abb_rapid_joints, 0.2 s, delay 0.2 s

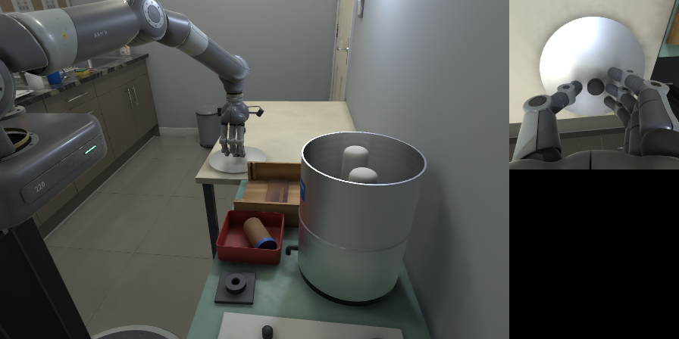R joints -75 77 -13 47 -7 72 141, 312 669 52, -1 -7 -100, -10 -99 7, 41, tips 0 -34 176, 30 31 178, 0 31 178, -30 31 178. Torso joints 837. Base. Camera 537 -372 547, -14 86 -49, 99 13 -4
MoveAbsJ [-74.9,77.2,-12.7,47.0,-6.7,71.8,140.5], vmax, fine, tool0;
g_MoveTo 41.4;
Set_thumb [0.0,-33.6,175.6];
Set_index [30.3,31.3,177.9];
Set_middle [0.0,31.1,177.8];
Set_ring [-30.3,31.4,177.8];
Set_torso [836.5];
Set_base [0.0,0.0,0.0];

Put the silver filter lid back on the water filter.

MoveAbsJ [-74.9,77.4,-12.6,47.1,-6.5,71.2,140.7], vmax, fine, tool0;
g_MoveTo 36.4;
Set_thumb [0.0,-29.9,175.5];
Set_index [30.3,27.2,177.9];
Set_middle [0.0,27.1,177.8];
Set_ring [-30.3,28.4,177.8];
Set_base [-0.1,0.0,0.0];
